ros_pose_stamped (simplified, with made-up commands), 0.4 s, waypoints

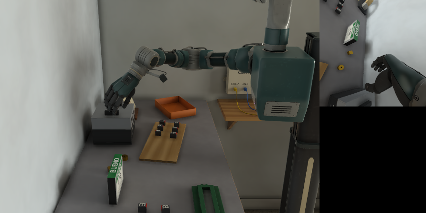R 600 -17 204, 36 -16 -92, 40 92 0, 52, tips 15 13 125, 21 81 126, 4 79 125, -13 79 122, -28 79 109. Base. Camera 273 1168 690, 13 -92 -37, -99 -14 -1
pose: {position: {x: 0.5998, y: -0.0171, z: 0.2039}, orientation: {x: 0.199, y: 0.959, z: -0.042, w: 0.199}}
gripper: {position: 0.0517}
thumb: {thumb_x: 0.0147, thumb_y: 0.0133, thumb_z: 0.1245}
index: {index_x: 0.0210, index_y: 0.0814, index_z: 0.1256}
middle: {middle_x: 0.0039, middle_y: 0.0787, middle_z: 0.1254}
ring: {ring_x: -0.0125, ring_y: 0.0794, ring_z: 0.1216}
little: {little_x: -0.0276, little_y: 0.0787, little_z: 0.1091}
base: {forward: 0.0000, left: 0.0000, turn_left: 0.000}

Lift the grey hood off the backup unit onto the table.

pose: {position: {x: 0.6319, y: -0.0715, z: 0.2041}, orientation: {x: 0.061, y: 0.978, z: -0.015, w: 0.197}}
gripper: {position: 0.0366}
thumb: {thumb_x: 0.0147, thumb_y: 0.0193, thumb_z: 0.1246}
index: {index_x: 0.0211, index_y: 0.0716, index_z: 0.1257}
middle: {middle_x: 0.0039, middle_y: 0.0717, middle_z: 0.1254}
ring: {ring_x: -0.0125, ring_y: 0.0721, ring_z: 0.1216}
little: {little_x: -0.0276, little_y: 0.0740, little_z: 0.1092}
base: {forward: 0.0000, left: 0.0000, turn_left: 0.001}
